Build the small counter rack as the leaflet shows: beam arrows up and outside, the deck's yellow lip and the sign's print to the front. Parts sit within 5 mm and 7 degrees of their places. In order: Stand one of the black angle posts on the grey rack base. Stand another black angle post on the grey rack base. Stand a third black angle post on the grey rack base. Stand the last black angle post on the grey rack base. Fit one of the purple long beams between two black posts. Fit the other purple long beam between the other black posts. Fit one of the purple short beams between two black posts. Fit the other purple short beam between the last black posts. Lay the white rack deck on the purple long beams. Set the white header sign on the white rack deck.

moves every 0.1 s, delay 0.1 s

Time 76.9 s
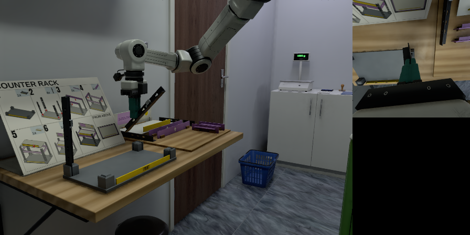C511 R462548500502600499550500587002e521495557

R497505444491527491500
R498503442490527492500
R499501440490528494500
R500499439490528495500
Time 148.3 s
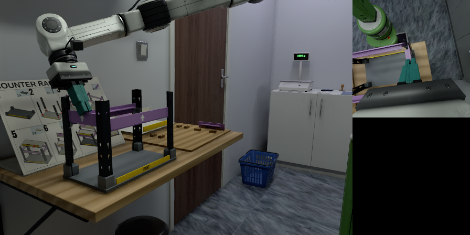C511 R442531428542587472444500417002e481461494

R500504501
R500505500
R500505500
R501505500
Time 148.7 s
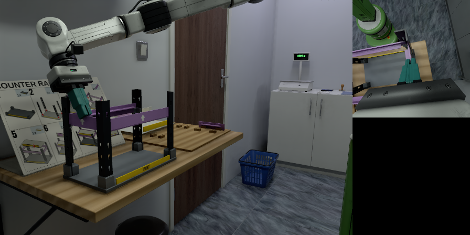C511 R442533428542587472444500417002e481462493

R501504501
hold
hold
R500499500
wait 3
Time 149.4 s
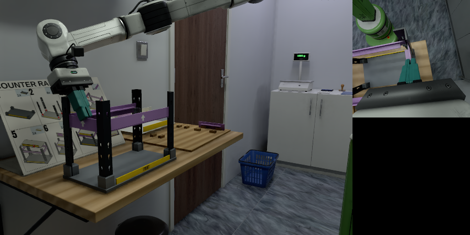C511 R442534428542587472444500417002e482462493

R500500500500500500514
hold
hold
hold
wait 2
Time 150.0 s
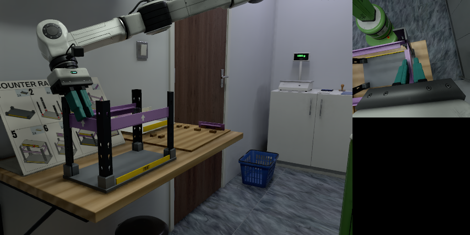C511 R442534428542587472444500417016e482462493

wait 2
R499491501
R498482502
R499475507
R502472513
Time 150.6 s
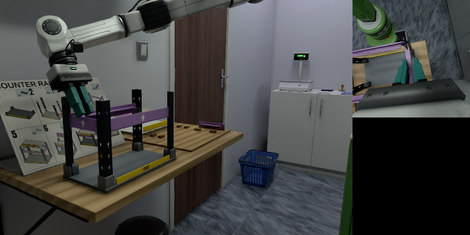C511 R442530429542587472444500417016e481461495

R509473526500500501500
R517479539501499501500
R523487549501499501500
R528493553501499501500
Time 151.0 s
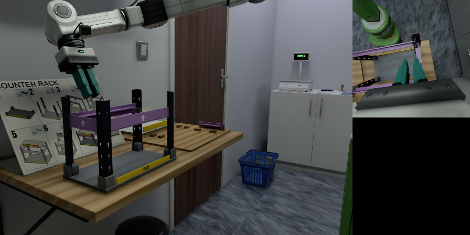C511 R447519442540588473445500417016e479455521

R531499555501499501500
R532502555501499501500
R533505554501499501500
R534507553502499501500
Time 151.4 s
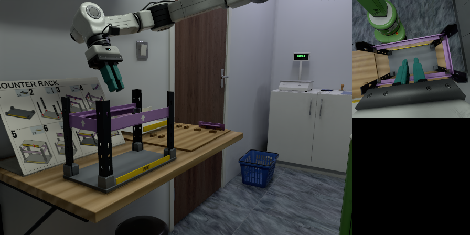C511 R458519462538589475446499416016e485455542

R535509552502499501500
R536510550502500501500
R537512549501500502500
R538514548502499502500
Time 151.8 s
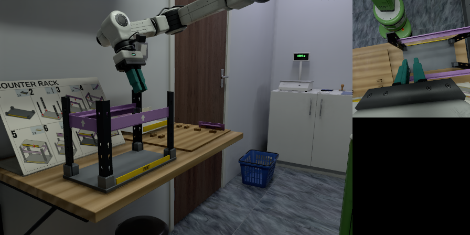C511 R473522484536590477446500416016e498456564

R538515548502499501500
R538515548502499501500
R537515548501499501500
R537515548501500501500
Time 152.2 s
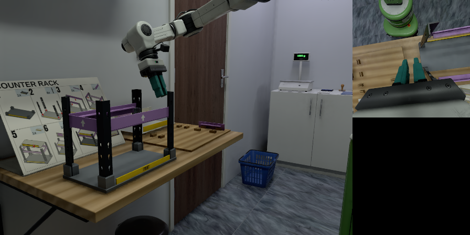C511 R489528504533592479447500415016e517456582

R536515549
R535514550
R533514551501499500500
R533514551
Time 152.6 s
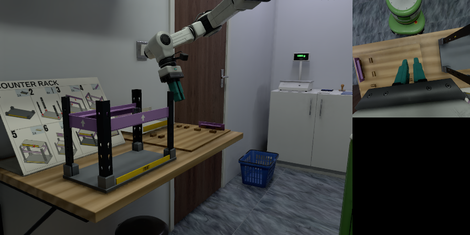C511 R507536528532593480447500415016e546453596

R532513551
R532513551
R532514551
R531515552500500499500
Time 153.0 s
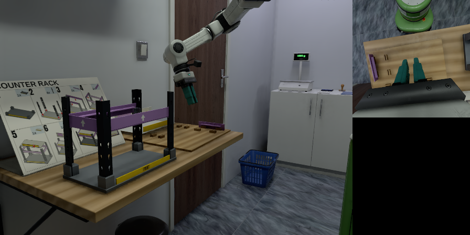C511 R521542550532593480447500415016e567448599

R531516552
R530517551499500499500e535498498
R530519550499500499500e530504496
R529521548499500498500e522506496
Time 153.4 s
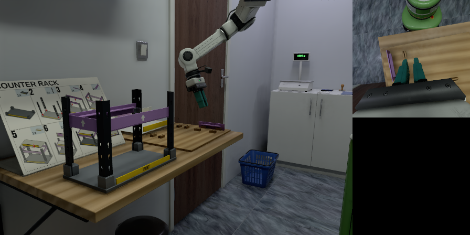C511 R532548569533592479447500415016e579447599

R524522541499499497500e513511496
R518522531e504512497
R511518518500500498500e501514497
R505512508500500498500e500514497
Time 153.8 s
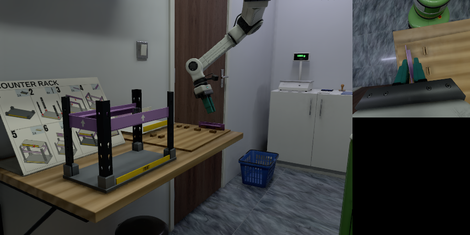C511 R544558588536591478448500415016e585452597

R501507502
R500502500
hold
hold
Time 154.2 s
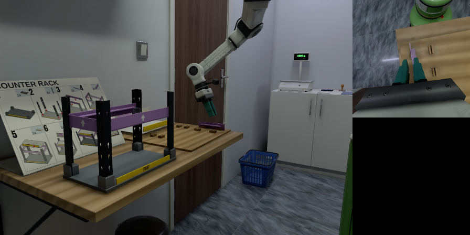C511 R544561589537590477448500415016e585455597

hold
R502505499
R503512499
R502515499
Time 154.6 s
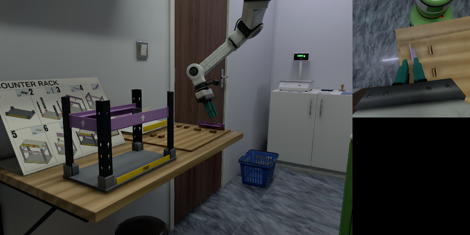C511 R545563588537590477448500415016e585456596

R501515499
R500513499
R500511500
R500506500
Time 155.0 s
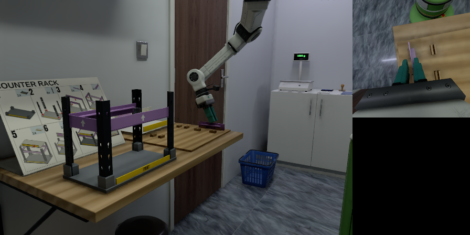C511 R545569588537590477448500415016e584460595

hold
hold
R500500500499500500484
hold
hold
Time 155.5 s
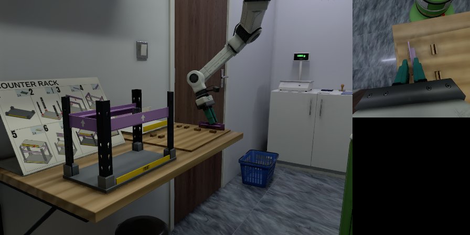C511 R545570588537590477448500415016e583461595

hold
hold
hold
hold
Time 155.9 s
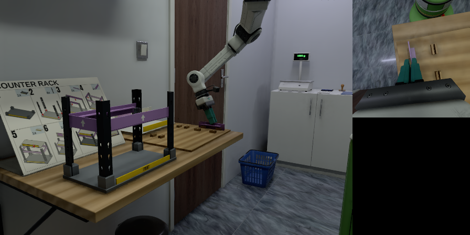C511 R545570588537590477448500415003e583461595

hold
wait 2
R500491500
R500482499
R499473498
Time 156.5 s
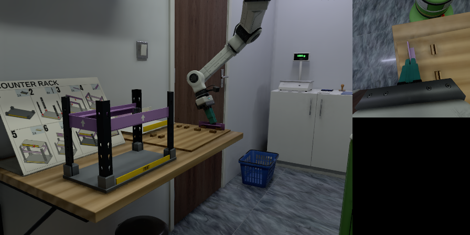C511 R545569588538590477448500415002e584460595

R498466493
R495459482501500501500
R491455470
R487457461500500501500e502479503
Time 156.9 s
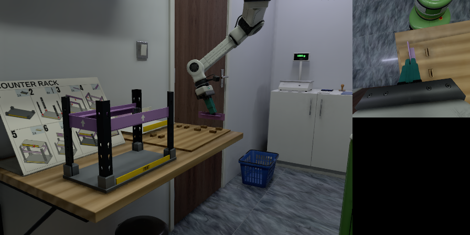C511 R543552583536591478448500415002e587447598

R484461455500501501500
R483465451501501501500
R481467450501500502500
R479469450
